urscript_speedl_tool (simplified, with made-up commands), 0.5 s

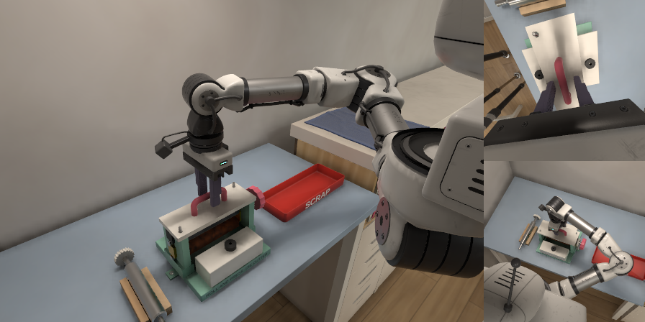R -71 388 523, -1 100 0, -65 0 76, 36. Base. Camera 555, 0 50 87, 100 0 0

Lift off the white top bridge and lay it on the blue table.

speedl(in_tool([0.000, 0.000, 0.000, 0.00, 0.00, 0.00]), a=5)
rq_move(254)
set_base([0.000, 0.000, 0.000])
